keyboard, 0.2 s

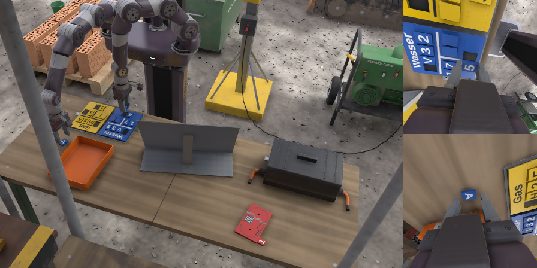R -573 1227 1231, 0 100 1, 47 0 88, 50. L -317 1207 1431, 1 100 1, 31 -1 95, 37. Base. Camera 1270, 3 69 72, 100 -5 0

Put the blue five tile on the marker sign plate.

L> a4 f12 w2 k1 x11
